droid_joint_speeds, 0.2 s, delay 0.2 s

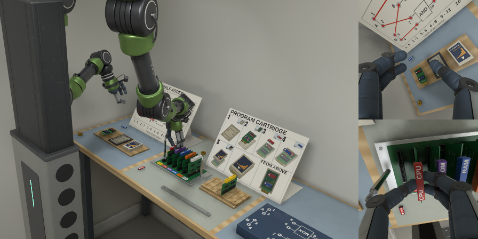R joints -23 20 57 34 -64 103, 531 22 900, 1 -10 -100, -3 -100 10, 5, tips 0 -9 142, 12 13 145, -12 13 145. L joints 24 -11 120 23 -105 20, 462 327 1074, 66 13 -74, -50 -67 -56, 37, tips 0 28 146, 12 -26 147, -12 -26 147. Torso joints 839. Base. Camera -629 -1091 1754, 66 63 -41, 70 -71 5

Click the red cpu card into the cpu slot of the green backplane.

[-0.01, -0.05, 0.21, -0.04, -0.12, 0.10, 1.00, 0.000, 0.000, 0.000, 0.000, 0.000, 0.000, 0.000, 0.000, 0.000, 0.01, -0.01, 0.01, 0.00, 0.00, -0.01, 0.71, 0.000, 0.000, 0.000, 0.000, 0.000, 0.000, 0.000, 0.000, 0.000, 0.001, 0.000, 0.000, 0.00]
